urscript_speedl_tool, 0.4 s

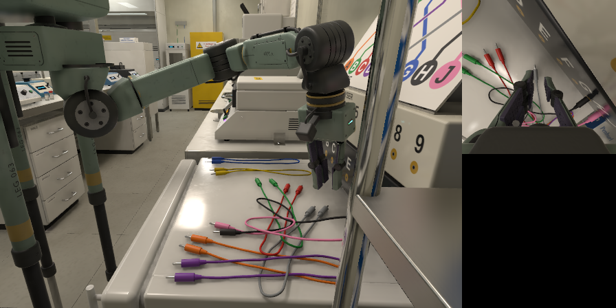R 191 227 499, 18 98 9, 72 -7 -69, 20. Base. Camera 309, 0 33 94, 100 0 0

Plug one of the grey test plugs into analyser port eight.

speedl(in_tool([0.014, -0.011, 0.050, 0.02, -0.01, -0.07]), a=5)
rq_move(213)
set_base([0.000, 0.000, 0.000])
